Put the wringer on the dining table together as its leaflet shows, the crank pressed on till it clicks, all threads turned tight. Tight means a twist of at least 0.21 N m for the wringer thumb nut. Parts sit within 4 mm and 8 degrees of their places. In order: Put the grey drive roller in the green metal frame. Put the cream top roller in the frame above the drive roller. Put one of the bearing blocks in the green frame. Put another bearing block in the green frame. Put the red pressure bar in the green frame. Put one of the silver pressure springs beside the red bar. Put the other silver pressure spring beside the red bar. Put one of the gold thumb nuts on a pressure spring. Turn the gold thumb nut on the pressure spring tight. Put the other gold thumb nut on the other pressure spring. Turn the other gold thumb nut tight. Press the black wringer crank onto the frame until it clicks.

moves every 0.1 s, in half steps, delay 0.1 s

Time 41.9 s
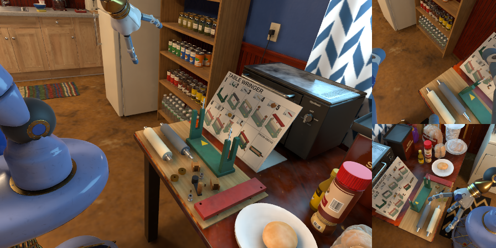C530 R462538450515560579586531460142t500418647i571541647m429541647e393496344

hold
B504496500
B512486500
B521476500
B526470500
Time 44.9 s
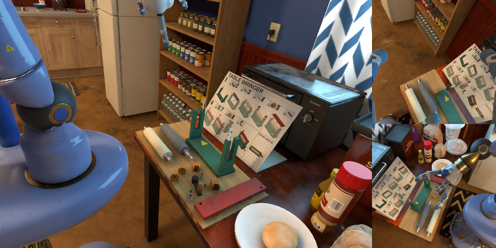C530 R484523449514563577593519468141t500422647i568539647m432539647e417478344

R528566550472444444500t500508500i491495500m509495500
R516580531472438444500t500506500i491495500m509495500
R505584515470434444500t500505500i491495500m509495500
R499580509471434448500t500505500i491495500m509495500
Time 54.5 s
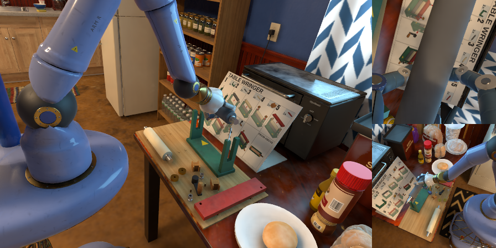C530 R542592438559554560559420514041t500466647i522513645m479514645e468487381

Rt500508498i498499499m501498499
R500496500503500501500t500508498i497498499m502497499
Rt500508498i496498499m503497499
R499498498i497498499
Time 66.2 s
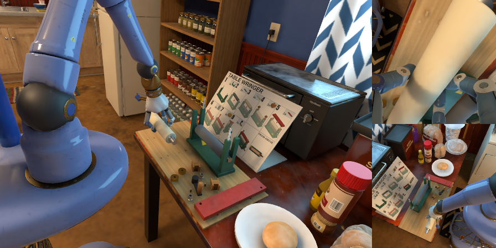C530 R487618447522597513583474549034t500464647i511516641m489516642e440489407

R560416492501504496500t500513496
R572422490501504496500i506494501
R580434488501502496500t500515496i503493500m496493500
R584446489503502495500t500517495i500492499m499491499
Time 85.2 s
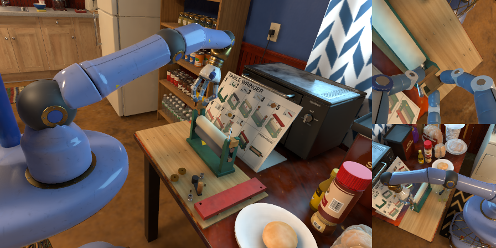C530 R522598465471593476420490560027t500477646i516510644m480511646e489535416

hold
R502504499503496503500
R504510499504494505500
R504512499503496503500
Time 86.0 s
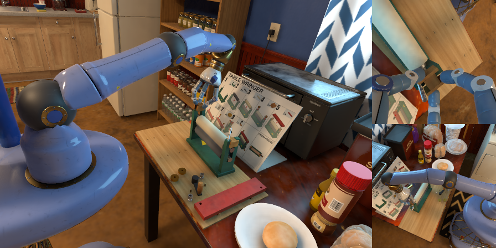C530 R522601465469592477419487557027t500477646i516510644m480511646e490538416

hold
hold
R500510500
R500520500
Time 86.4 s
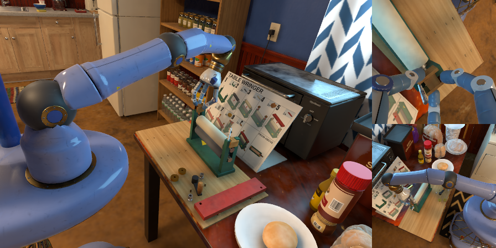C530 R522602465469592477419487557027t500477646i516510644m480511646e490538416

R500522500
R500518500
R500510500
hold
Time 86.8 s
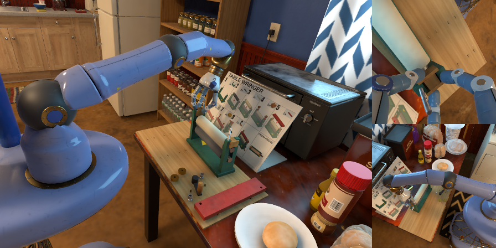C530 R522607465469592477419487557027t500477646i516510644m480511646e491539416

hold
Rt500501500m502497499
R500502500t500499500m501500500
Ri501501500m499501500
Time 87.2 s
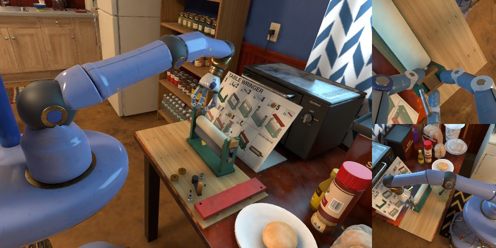C530 R522607465469592477419487557027t500477646i516510644m480511646e491539416

R500500500t500499500i502501500m498501500
R500496500t500498500i503502501m497501500
R497490499t500497500i503502501m497501500
R494474495i503502501m497501500
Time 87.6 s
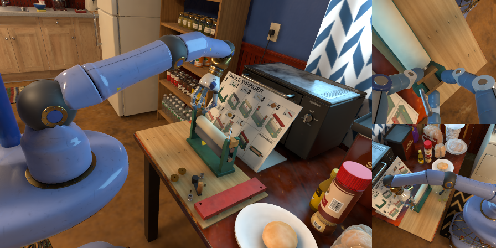C530 R522607465469592477419487557032t500474647i518511644m478513647e491539416

R491456492i504502501m498501500
R492434481t500493500i509505501m494504500
R496418466t500488500i514508501m489506500
R504420444498502501500t500484500i517509501m485508500
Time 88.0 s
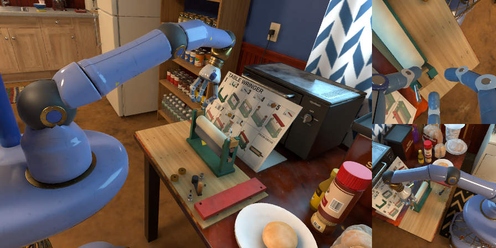C530 R521595462469592477419487557043t500469647i524514646m474515647e490531413

R512432429497508499500t500482500i518510501m484509500
R519444419491528492500t500485500i515508501m486508500
R525454411487552485500i510506500
R528466408483568480500
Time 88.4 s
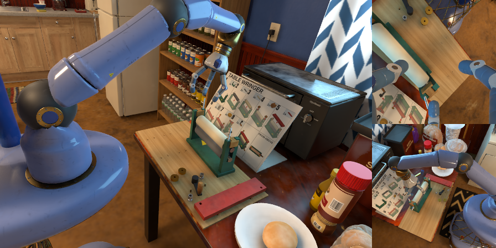C530 R524581446470593478428493569084t500449647i543525647m457525647e489514400

R530476407481578479500
R531486411480584477500
R529494418482584476500
R527500425485582478500
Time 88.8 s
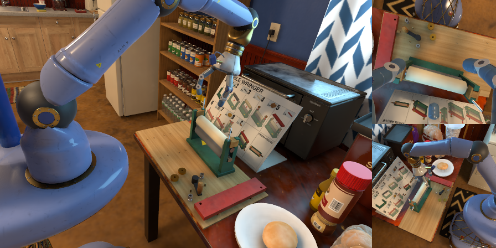C530 R530577428474595482474511596091t500447647i546527647m454526647e484501388

R528502427485584479500
R527506431488584481500
R526512434488584481500
R526516434490586480500
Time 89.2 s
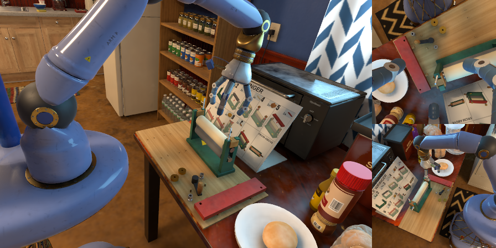C530 R537578410480597487547521586091t500447647i546527647m454526647e480495382

R526520434490586482500
R524526436493586483500
R525532438493586483500
R523536440495588485500
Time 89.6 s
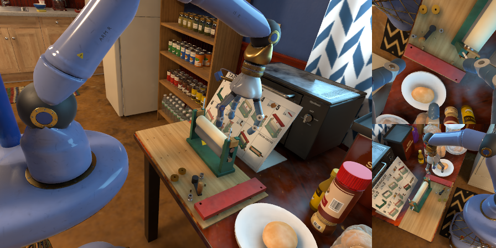C530 R543583396486599491592516536091t500447647i546527647m454526647e478493378

R523544445497588484500
R523554445498588486500
R522562449498586488500
R520574456500584487500
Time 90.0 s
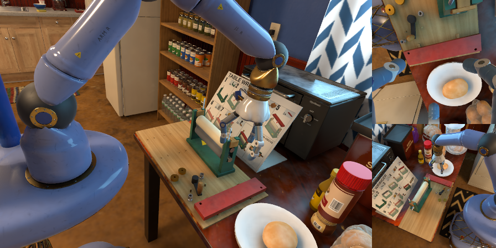C530 R547593385491599495597507476091t500447647i546527647m454526647e480494377

R516586464501584489500
R511594476501574491500
R509598489502560493500
R503598501503536495500
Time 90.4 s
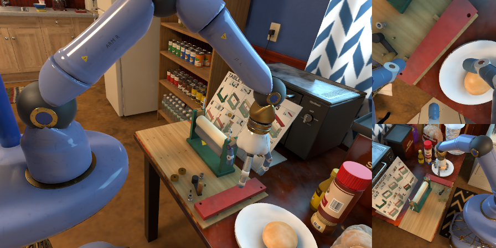C530 R551614376497600499560501420091t500447647i546527647m454526647e487500378

R499594511
R498574513499500498500
R497552511
R498526507
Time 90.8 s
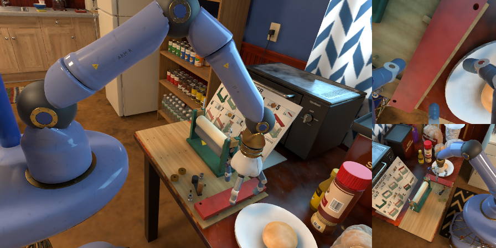C530 R551633378498600499551500414091t500447647i546527647m454526647e495510381

R499506503
hold
hold
R500518500
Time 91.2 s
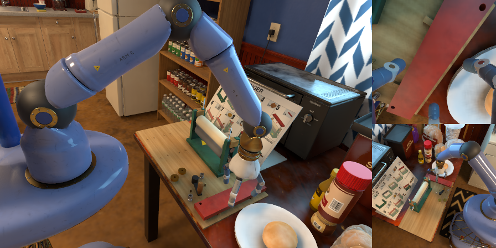C530 R551635378499600499551500414091t500447647i546527647m454526647e496512381

R498534501t500503500i498498500m502499500
R501536502t500502500
R500530500t500507500i492495500m508495500
R500518500t500503500i497498500m503498500
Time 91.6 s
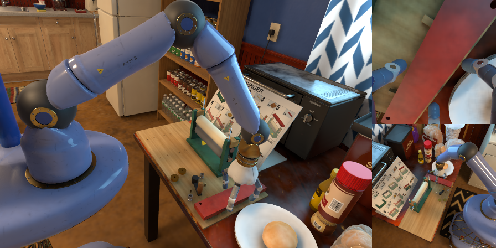C530 R551641379498600499552500414087t500449647i545526647m455526647e499515382

R500506500t500506499i493496499m507496499
Rt500499500i501501500m499501500
Rt500499500i498499500m502499500
Rt500499500i496498500m504498500
hold
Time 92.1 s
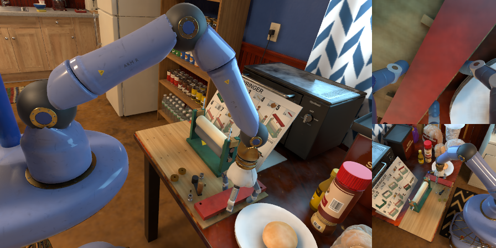C530 R551643379499600499552500414078t500451647i540523646m460523647e500517382

hold
Ri496497500m499500500
Ri496497500m499500500
hold
Ri500499500m501499500
Rt500507500i494496499m507495499
Rt500512499i488492497m514492497
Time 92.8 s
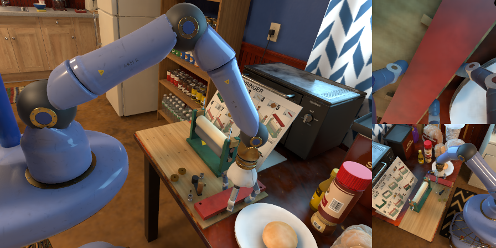C530 R551643379499600499551500414073t500451646i535521646m463522646e500517382

Rt500515498i484489495m517490495
Rt500515497m513491496
Rt500519496i490488496m509489497
Rt500518497i494488498m504489499
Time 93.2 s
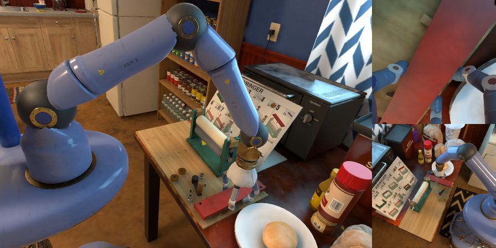C530 R551643379499600499552500414059t500452647i525519645m474519644e500517382

Rt500517497i496488498m502489499
R500496500i497487497m502488498
R500478500
R500454500i498486497m501487498
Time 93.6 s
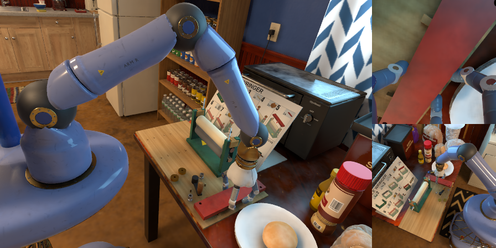C530 R551643379499600499552500414057t500452646i524519645m475519645e499517382

R499430503
R498412507i499486498m500488498
R497404511
R496404516500500500500i500486498m499488498
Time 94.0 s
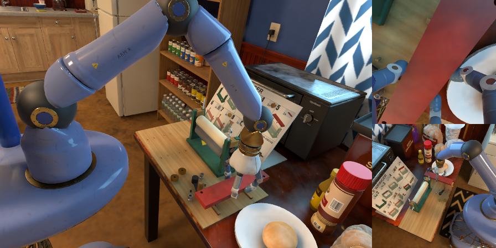C530 R551628379499600499552500414057t500451646i524518645m474518645e493508382

R496404522
R494408529
R493410538501490502500
R491412547501480502500
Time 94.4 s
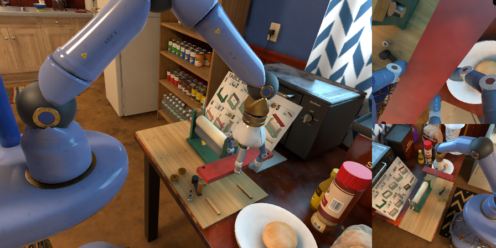C530 R550610383500600499551500414058t500451646i525517645m474517645e483498382

R489418554500464500500
R488424562500450500500
R487434567501442502500
R488444569499438503500
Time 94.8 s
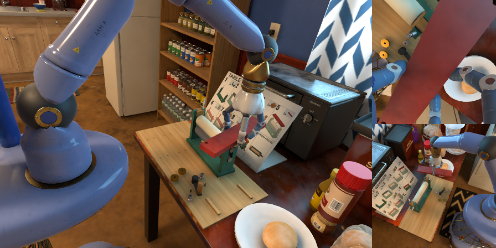C530 R548589396500600500572500431058t500450646i525517645m474517645e475492383

R486456571498438501500
R486466576500438500500
R484476578501436502500
R483484581501436502500
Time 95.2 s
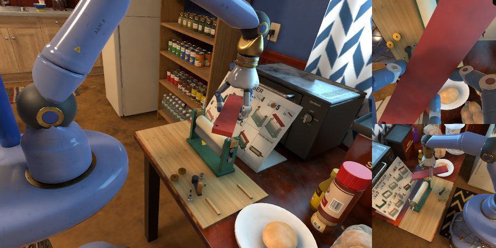C530 R545579412500600499596500472058t500450646i525517645m474517645e472491385

R482496585503438501500
R483510587502440499500
R485530580500444500500
R486548569500452500500
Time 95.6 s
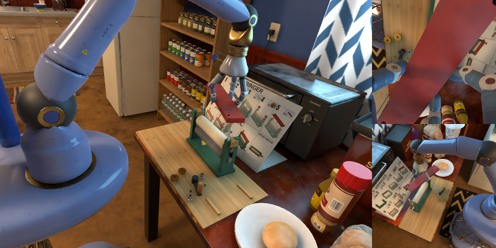C530 R541578430499600499598501521058t500450646i525517645m474517645e474494390

R490552543502470499500
R496542516502484499500
R499524503
hold
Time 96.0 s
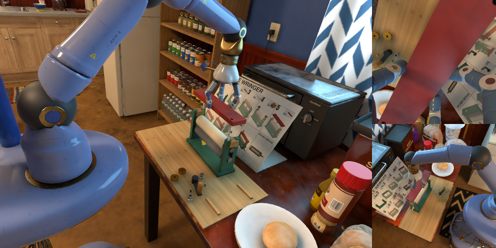C530 R539588441499600499589501545058t500450646i525517645m474517645e477499396

hold
hold
hold
hold
R503504501
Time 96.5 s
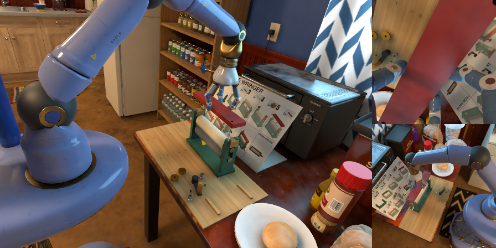C530 R539590441500600499589501546058t500450646i525517645m474517645e477499395

R503510501
R503512501
R500510500
R500510500
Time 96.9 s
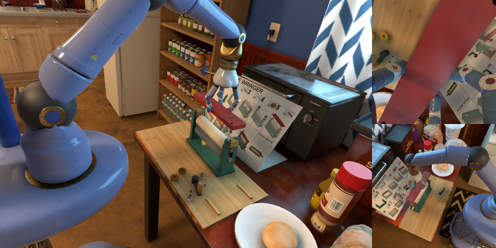C530 R539592441500600499589501546058t500450646i525517645m474517645e478500396

R500510500
R500506500
hold
hold
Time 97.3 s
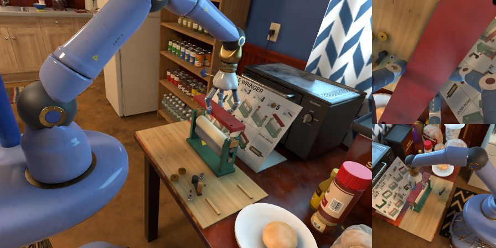C530 R539594441500600499589501546058t500450646i525517645m474517645e479500396

R499512498
R499526498
R500532500
R500532500
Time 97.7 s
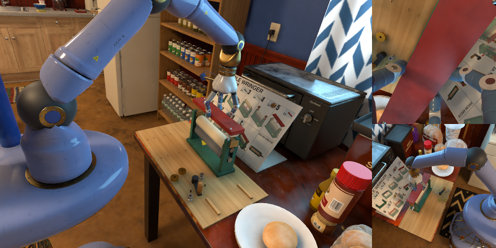C530 R539598441500600499589501546058t500450646i525517645m474517645e479501397

R500530500
R500524500
R499512498
hold
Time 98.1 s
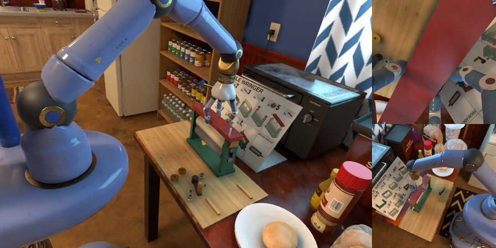C530 R539604441499600499589501546058t500450646i525517645m474517645e481504398

R500500500
hold
Rt500515498i498495499m501496500
Rt500505500i500497500m500497500
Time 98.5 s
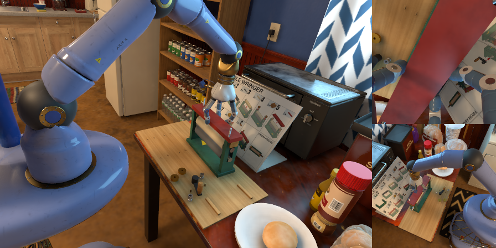C530 R539605441500600499589501546058t500450646i525517645m474517645e481504398

R499500498t500499500i501500500m499500500
Rt500498500
R500498500t500498500i502500500m498500500
R498494501t500498500i503501500m497501500
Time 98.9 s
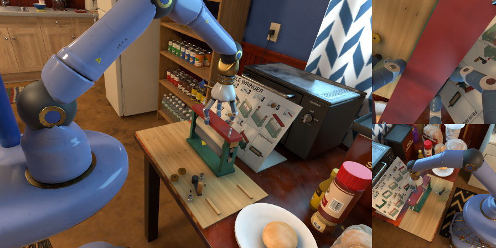C530 R539605441500600499589501546061t500448647i525518645m474518645e481504398

R498490501t500495500i508503500m492503500
R500472500500498500500t500492500i519508501m481509501
R498452494t500503500i501498501m499498501
R489436472500496500500t500512500i492493501m508494501
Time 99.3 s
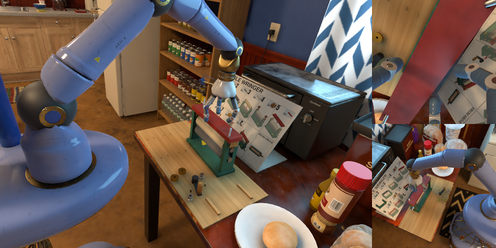C530 R539600441500600499588501547081t500442647i536522646m463523646e480503398

R480432448500492500500t500514500i490493500m510493500
R471446425498488501500t500512500i491494500m509494500
R464468411499486503500t500512500i490494500m510494500
R462488403499484503500t500512500i495498500m510495500
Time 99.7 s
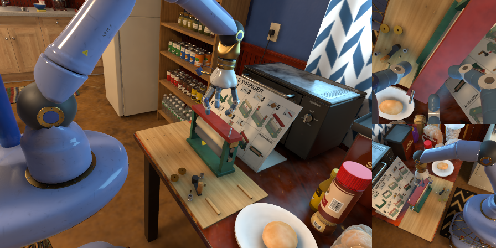C530 R535588430500600499586500552056t500456647i527515647m472516646e473493389

R460504399499482503500t500512500i495498500m504498500
R461520401499480503500t500513500i497498500m503498500
R462532405498480501500t500507500i499499500
R463544409498480501500t500509496i487492494m514492494
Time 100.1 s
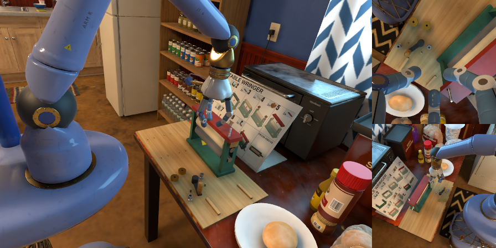C530 R526590406500600500577501564034t500473647i520512647m480512647e464484377

R466554416499480503500t500502500i499499500m501499500
R471566427499480503500t500505499i494497498m505497498
R474578435500480500500t500512496i488493493m512493493
R477588446500482500500t500501501i503502502m496502502
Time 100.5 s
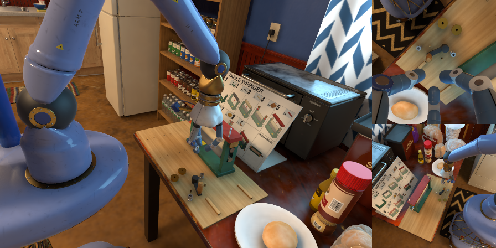C530 R519601390499600500567501574022t500477646i515509645m485508645e463483372

R483594457498484501500
R489598470498486501500i510506505
R492598480500490500500
R495580489499492498500
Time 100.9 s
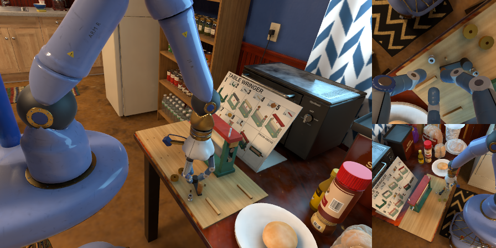C530 R515622381498600500557501582024t500479647i516509646m483509646e475489370

R497556497
R498528501
R500508500
hold
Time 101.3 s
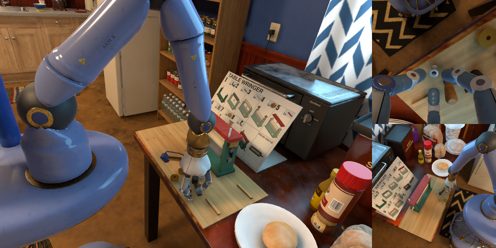C530 R514635379499600499554501584027t500478647i518511647m482510647e485497372

hold
R502516499
R502532499t500503500i497498500m503499500
R500534500t500503499i497498499m503498499
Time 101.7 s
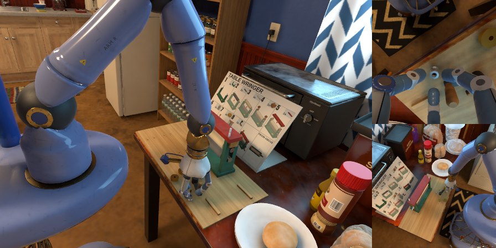C530 R514637379499600499554501584027t500478647i518511647m482510647e486498372

R500526500502498499500t500506498i493496497m508496497
R500514500t500501500i499500500m501500500
Rt500503499i497498499m504498498
R500500500t500500501i501501501m499501501
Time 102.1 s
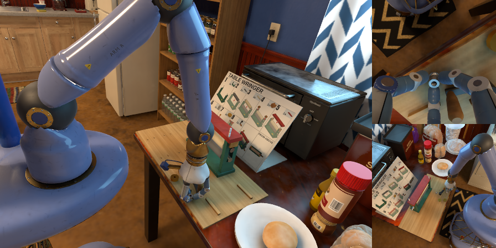C530 R514643379499600500553501585017t500482646i514508645m486508646e490502372

Rt500501500i499499500m501499500
Rt500503499i495497498m505497498
Rt500503501i498498501m502499501
Rt500503501i498499501m502499501
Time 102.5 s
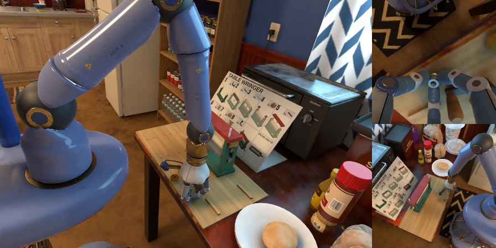C530 R514643379499600500553500585013t500484646i512507645m488507645e490502372

Rt500500499i500501500m500499500
Rt500503497i495497496m505497496
Rt500501498i497498497m503498497
Rt500503499i496498498m504498498
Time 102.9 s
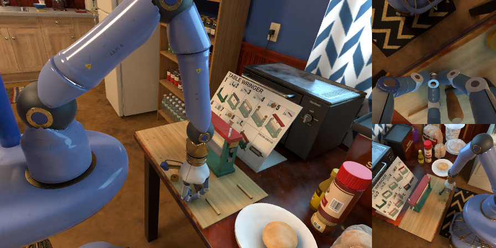C530 R514643379499600500553500585012t500485645i511506645m489506645e490502372

hold
Rm504498499
Rt500503499i496498499
R500496500m505497498
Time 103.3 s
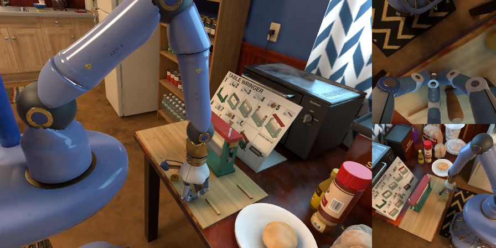C530 R514643379499600500553500585012t500485646i511507645m489507646e490502372

R500478500
R500454500i495498498
R503426503t500504499
R507408510
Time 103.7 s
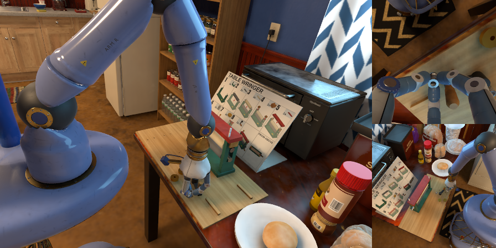C530 R515635379499600500553500585011t500485646i511506646m489506646e487498371

R514400517i494497497m506497497
R522398525t500504498
R531402532
R538408541
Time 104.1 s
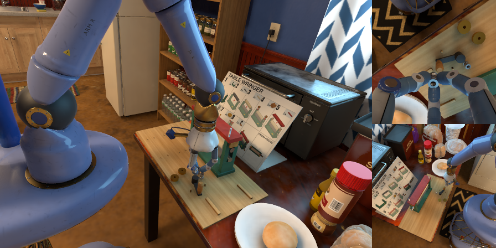C530 R519613384499600500553500585011t500486646i511507646m489507646e472487369

R544416547
R550420554501500502500
R554428561
R558438566
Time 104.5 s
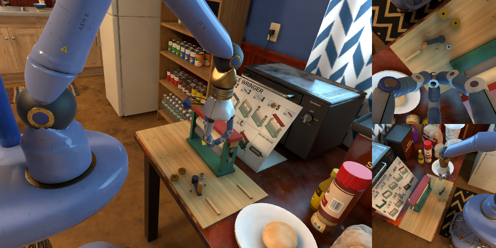C530 R529595394499600500553501584011t500486646i511507646m489507646e466484371

R563450568
R564462570
R548490554
R529512533
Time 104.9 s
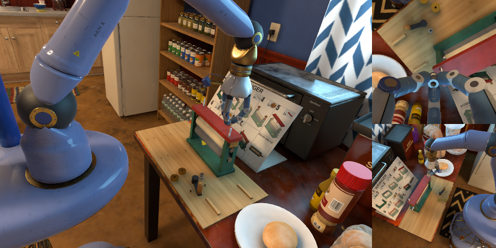C530 R540585407498600500553501585011t500486646i511507646m489507646e473489376

R513512515
hold
hold
hold
